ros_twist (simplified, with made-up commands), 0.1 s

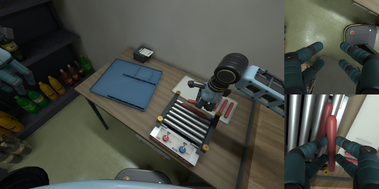R 434 -231 885, 11 -4 -99, 97 -23 12, 10, tips 19 -13 131, 19 13 131, -19 13 131, -19 -14 131. L 330 383 1069, 0 -1 -100, -13 -99 1, 28, tips 19 22 131, 19 -22 131, -19 -22 131, -19 22 131. Base. Camera 125 7 1345, 59 5 -81, 8 -100 0

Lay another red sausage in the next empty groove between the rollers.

right_twist: {linear: {x: -0.073, y: 0.069, z: -0.033}, angular: {x: -0.05, y: -0.22, z: -0.55}}
right_gripper: {position: 0.000}
right_thumb: {thumb_x: 0.000, thumb_y: 0.000, thumb_z: 0.000}
right_index: {index_x: 0.000, index_y: 0.000, index_z: 0.000}
right_middle: {middle_x: 0.000, middle_y: 0.000, middle_z: 0.000}
right_ring: {ring_x: 0.000, ring_y: 0.000, ring_z: 0.000}
left_twist: {linear: {x: 0.001, y: 0.003, z: -0.002}, angular: {x: 0.00, y: 0.00, z: 0.00}}
left_gripper: {position: 0.028}
left_thumb: {thumb_x: 0.000, thumb_y: 0.000, thumb_z: 0.000}
left_index: {index_x: 0.000, index_y: 0.000, index_z: 0.000}
left_middle: {middle_x: 0.000, middle_y: 0.000, middle_z: 0.000}
left_ring: {ring_x: 0.000, ring_y: 0.000, ring_z: 0.000}
cmd_vel: {linear: {x: 0.000, y: 0.000}, angular: {z: 0.00}}
